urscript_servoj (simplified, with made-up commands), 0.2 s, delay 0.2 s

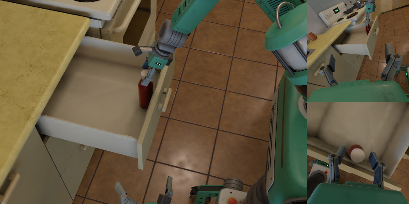R joints 144 -5 0 119 81 -7 91, 520 -246 182, 40 9 -91, 22 -97 0, 64. L joints 141 52 11 137 89 -30 -11, 415 177 271, 43 -88 -22, -90 -40 -16, 116. Torso joints 256. Camera 305 537 1162, 13 -56 -82, -97 -24 0
right: servoj([2.5202, -0.0809, 0.0075, 2.0747, 1.4195, -0.1284, 1.5924])
right: rq_move(115)
left: servoj([2.4653, 0.9139, 0.1997, 2.3872, 1.5500, -0.5286, -0.1875])
left: rq_move(0)
set_torso([0.256])

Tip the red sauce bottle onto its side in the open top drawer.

right: servoj([2.5212, -0.0873, 0.0023, 2.0749, 1.4141, -0.1355, 1.6004])
right: rq_move(194)
